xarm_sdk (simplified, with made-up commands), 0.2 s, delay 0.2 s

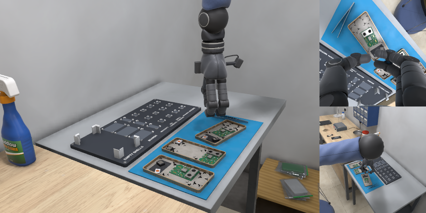R 667 -154 78, -1 0 -100, -75 66 1, 7, tips 0 -16 159, 15 14 160, -15 14 160. Base. Camera 231 508 407, 65 -67 -36, -73 -69 -4
arm.set_servo_cartesian([667.3, -154.5, 77.9, 179.6, -0.6, -131.5])
arm.set_gripper_position(38)
arm.move_thumb(0.0, -15.8, 159.0)
arm.move_index(15.2, 13.6, 159.9)
arm.move_middle(-15.2, 13.6, 159.9)
base.move(0.0, 0.0, 0.0)

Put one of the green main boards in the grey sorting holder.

arm.set_servo_cartesian([663.9, -171.5, 66.2, 180.1, -0.7, -163.9])
arm.set_gripper_position(39)
arm.move_thumb(0.0, -15.4, 159.2)
arm.move_index(15.2, 13.3, 159.7)
arm.move_middle(-15.2, 13.3, 159.7)
